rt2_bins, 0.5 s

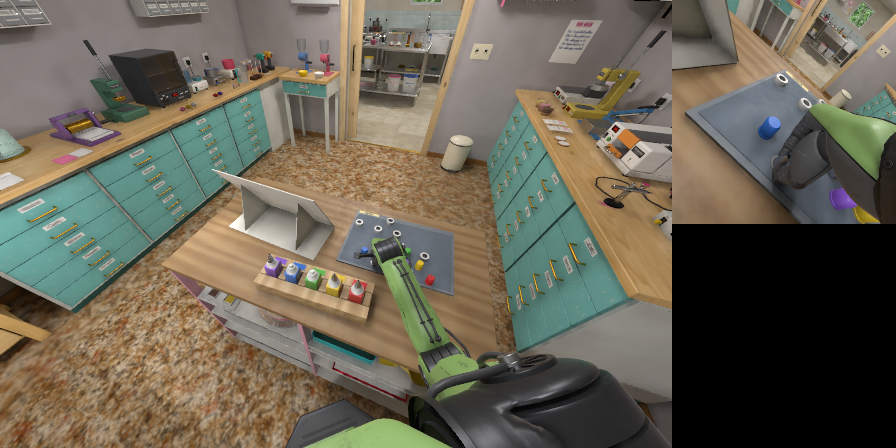R 540 -300 25, 0 0 -100, 90 -43 0, 4, tips 15 33 124, 16 61 125, 6 44 69, -10 40 61. Base. Head -17 46. Camera 127 -24 709, 66 -21 -72, -30 -95 0

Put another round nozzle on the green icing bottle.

0 125 133 160 128 128 124 255 128 128 128 128 128 128 128 128 127 128 128 127 128 128 128 128 128
